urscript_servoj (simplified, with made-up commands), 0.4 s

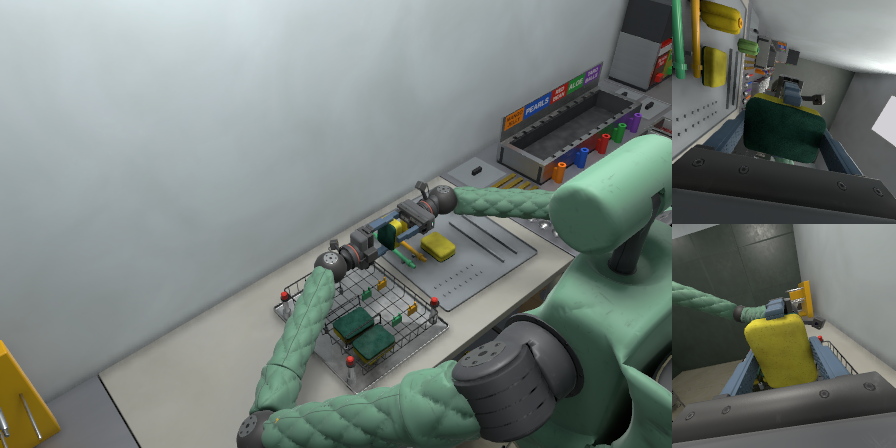R joints 40 48 -55 101 149 -48 -90, 727 -101 1036, -1 100 0, 100 1 0, 69. L joints 46 34 -64 101 138 -33 8, 728 -90 1035, 1 -100 -1, 0 -1 100, 92. Torso joints 786. Base. Camera -216 740 2171, 62 -43 -66, -61 -79 -6
right: servoj([0.7049, 0.8418, -0.9627, 1.7707, 2.5950, -0.8308, -1.5748])
right: rq_move(96)
left: servoj([0.8089, 0.6008, -1.1181, 1.7611, 2.4130, -0.5723, 0.1366])
left: rq_move(41)
set_torso([0.786])
set_base([0.000, 0.000, 0.0000])

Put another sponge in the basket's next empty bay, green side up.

right: servoj([0.7053, 0.8419, -0.9628, 1.7707, 2.5949, -0.8307, -1.5739])
right: rq_move(42)
left: rq_move(56)
set_base([0.000, 0.000, 0.0001])
